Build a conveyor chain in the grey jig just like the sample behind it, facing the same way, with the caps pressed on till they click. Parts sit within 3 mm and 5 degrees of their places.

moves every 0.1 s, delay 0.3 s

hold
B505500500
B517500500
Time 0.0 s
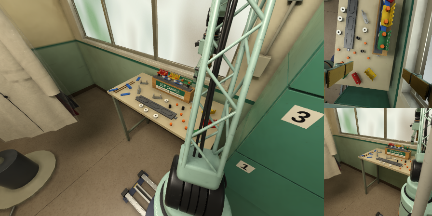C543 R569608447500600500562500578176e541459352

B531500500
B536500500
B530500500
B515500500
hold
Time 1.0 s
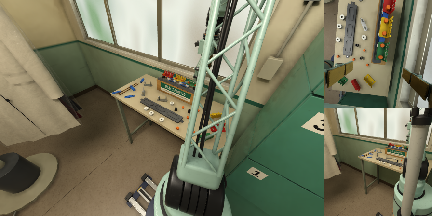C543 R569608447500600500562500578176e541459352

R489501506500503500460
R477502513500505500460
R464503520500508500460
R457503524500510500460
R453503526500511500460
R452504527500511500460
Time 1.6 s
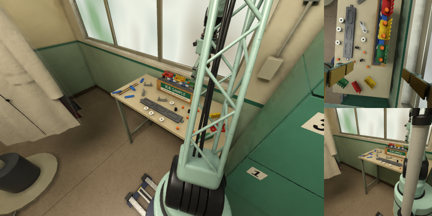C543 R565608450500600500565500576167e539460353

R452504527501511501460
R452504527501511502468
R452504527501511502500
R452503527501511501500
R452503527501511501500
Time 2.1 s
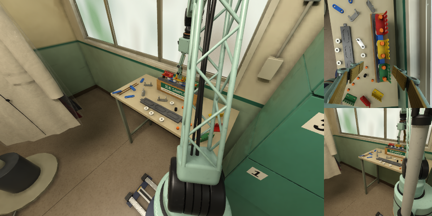C543 R542610463501600499579500561106e529464363

R453503527502511501500
R453504528502511502500
R452504528501511502500
R453504529501511502500
R454504530501511501500
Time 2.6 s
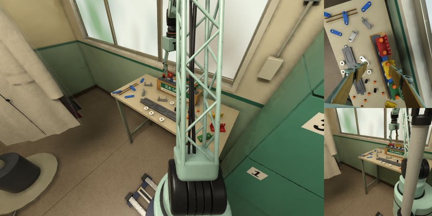C543 R517612477502600499590499544088e518471374

R455503530502511501500
R455504531502511501500
R456503533502511502500
R458504535501511502500
R464511536501510501500
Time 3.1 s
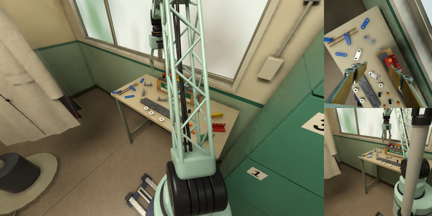C543 R493613493501600499597499524088e506481386

R469521535502511501500
R478536528502511501500
R486547519502511502500
R493552511502511502500
R497551506502510501500
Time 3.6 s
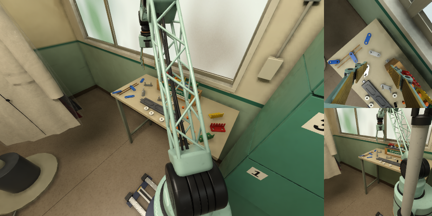C543 R472617510501600498600499504088e495498401

R499541503502508501500
R501528501502506501500
R502514500
hold
hold
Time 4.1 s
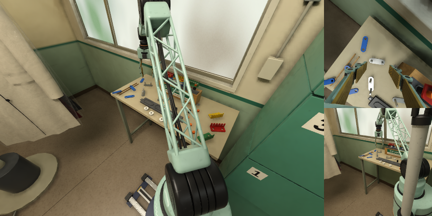C543 R468642516501600498599499486088e491511411

hold
hold
hold
R498509501
R496520501500499500500
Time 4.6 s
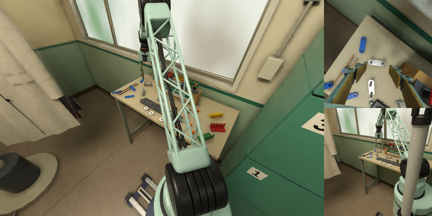C543 R468645516500600500599500483088e491512411

R496530501500498500500
R498531500500498500500
R500525500
R500518500
R500507500
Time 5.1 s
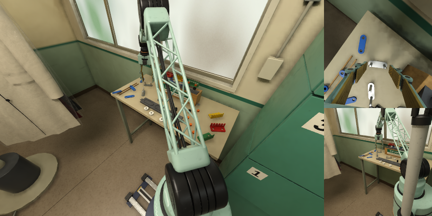C543 R467654517500600499599500485088e490515414

hold
hold
R500499500501500500471
hold
hold
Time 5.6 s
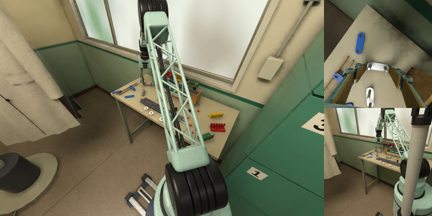C543 R467660517500600499599500485088e489519416

hold
hold
hold
hold
hold
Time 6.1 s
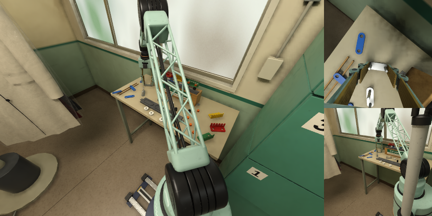C543 R467660517500600500599500485070e489518416

R500488499499501500500
R501475495499503500500
R503465481498507500500
R504466466497509501500
R506476454496510501500
R507486448496511500500
R507495444495511500500
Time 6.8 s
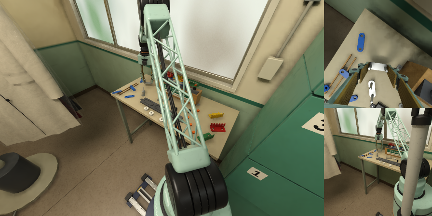C543 R467650512499600499598500478070e490513412

R507498443495510501500
R507499443494510501500
R507500444494511501500
R507500444495511501500
R508503444495511501500
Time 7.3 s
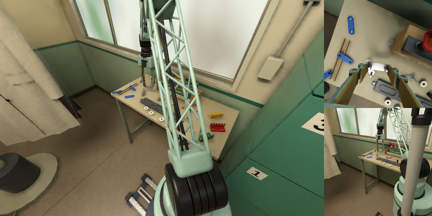C543 R470645484497600496592501460070e494492396

R507507445495510501500
R506513451495509502500
R505517465495508501500
R503518480496506501500
R501513493
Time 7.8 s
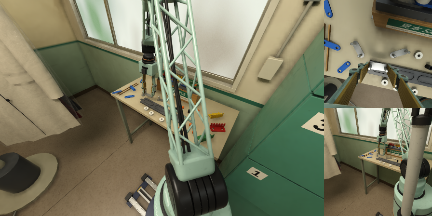C543 R473647455493599492582501443070e497479382

hold
hold
hold
R497503500501500500500
R495506499502499499500
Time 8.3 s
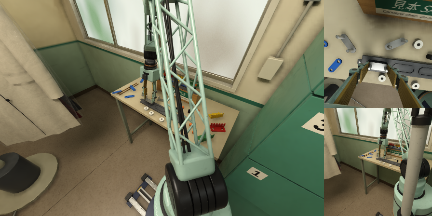C543 R474653448491599489578500438070e498479383

R496507499
R499506499
R501504501501500499500
R501502501503500498500
R500501500505500496500
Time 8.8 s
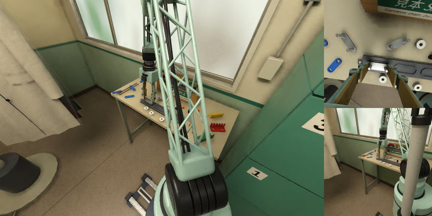C543 R473655448492599490579500438070e496480383

R499501498507500495500
R499501498505500495500
R499501499503500497500
R499501499
hold
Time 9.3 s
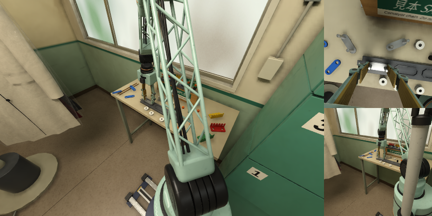C543 R473657448499600499578501438070e494478380

R500501500500500500500
hold
hold
R500501500500500500514
R500501500499500500511
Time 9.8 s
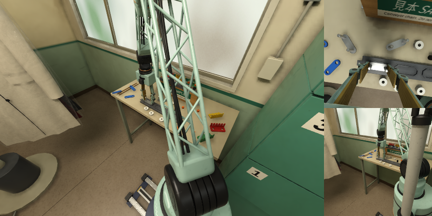C543 R473657447501600501578500438070e492477379

hold
hold
hold
hold
hold
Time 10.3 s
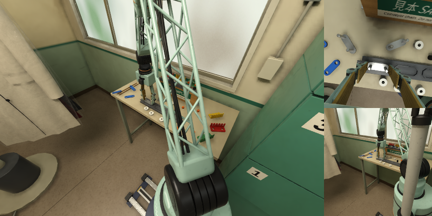C543 R473657447501600501578500438082e491478379

hold
R500487500
R500475501500501500500
R497468507500507500500
R494474514500513500506
R491483522499517500500
R489490526499519500500
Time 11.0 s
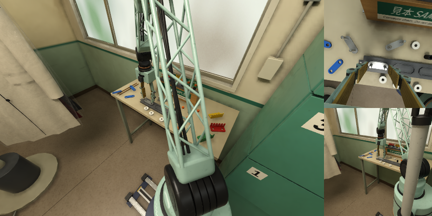C543 R473650448501600501578500437082e492475376

R487496531500520501500
R486499530500519501500
R487500531501519501500
R487501530501519500500
R487501530501520500500
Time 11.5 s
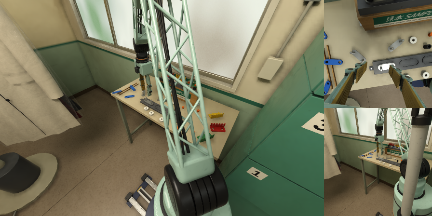C543 R468643460501600500553500415088e491476377

R487503530501520501500
R487506529501519501500
R488508526501517501500
R491510520502514501500
R496511511502510501500
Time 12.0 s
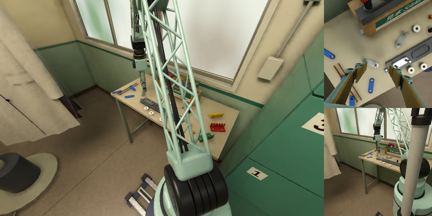C543 R461644476501600499520499402088e488485387

R498506504502505501500
hold
R500500500501500500500
hold
hold
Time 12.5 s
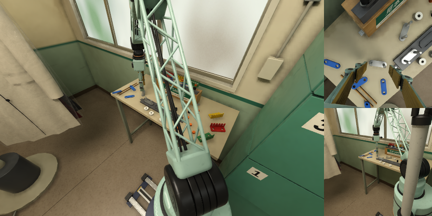C543 R458648483500600499501499400088e486492393

R500507499
R499515500500499500500
R499523500
R500523500
R500519500
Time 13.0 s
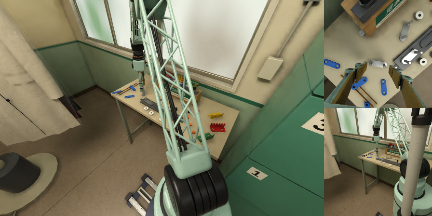C543 R458650483500600500501500400088e485492394

R500513500
R500506500
hold
hold
R500500500500500500471
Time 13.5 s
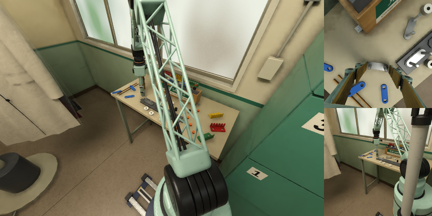C543 R458659483500600499502499400088e484497398

hold
hold
hold
hold
hold
hold
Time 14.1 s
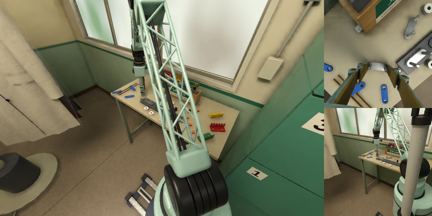C543 R458660483500600500502500400071e484497398

hold
R501488499500497501500
R504475497500493501500
R514465488500489502500
R525468478500485502500
R535478469499483503500
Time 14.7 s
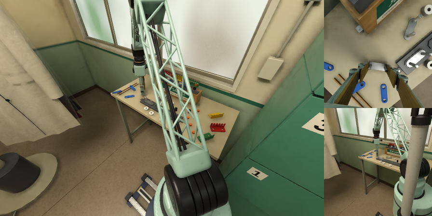C543 R458657482499600500505500400070e484497397

R539489466498483503500
R540498463497483502500
R539499459496482501500
R535499457497482501500
R532500454496482501500
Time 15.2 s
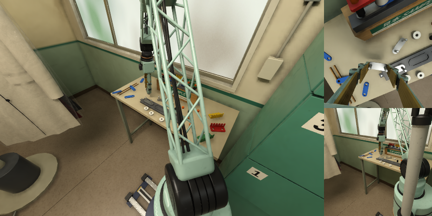C543 R473646469494600501533502406070e495482385

R528500452496483501500
R525502450496483501500
R522507452496483501500
R519513457496483501500
R513519470496486500500
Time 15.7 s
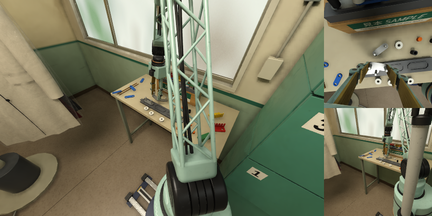C543 R490646445491600496561502421070e507472374

R507520484496491500500
R502514494497495499500
hold
hold
hold
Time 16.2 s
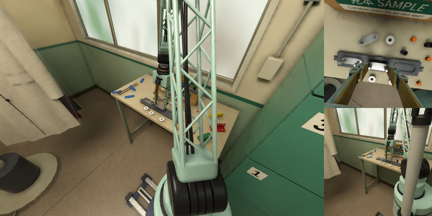C543 R497653429491599490578501437070e511470372

R500504500
R500507500501499500500
R500507501502499499500
R501503501504500497500
R500501499506500495500
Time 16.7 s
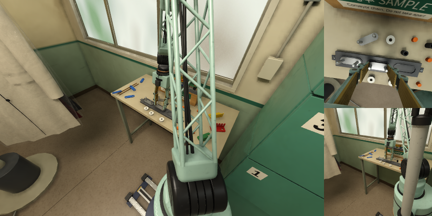C543 R497655429492599489578500438070e510471374

R499501498507500495500
R499501498505500496500
R499501498503500497500
hold
hold
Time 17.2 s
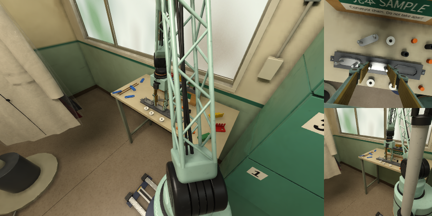C543 R496656429498600498579501438070e507470372

R500501500500500500500
hold
hold
R500501500500500500514
R500501500500500501511
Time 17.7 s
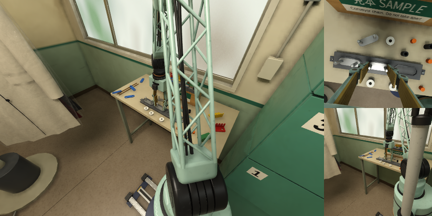C543 R496657428501600501579500438070e505469371

hold
hold
hold
hold
R500490500
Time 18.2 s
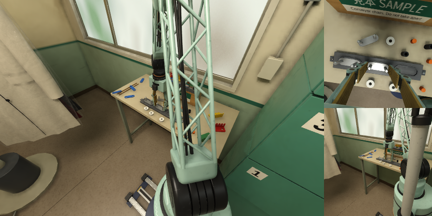C543 R496657428500600501579501438082e505469370

R500478501499499500500
R501469506500495500500
R502470515500490500506
R504478526499486500500
R506489535499484500500
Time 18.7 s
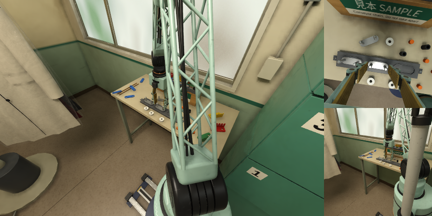C543 R496651429500600501580500439082e506467367

R507498539499483500500
R506501539500483500500
R505504539500484500500
R505508535501485499500
R504511525501488499500
